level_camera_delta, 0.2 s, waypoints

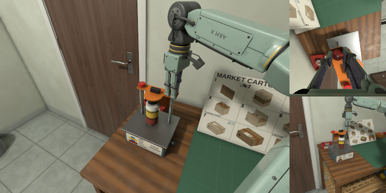R 109 286 441, 0 100 0, -68 0 -73, 27. Base. Head 22 35. Camera 545, 0 58 82, 100 0 0

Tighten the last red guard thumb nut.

R500500501500491500511 B500500500 E499500
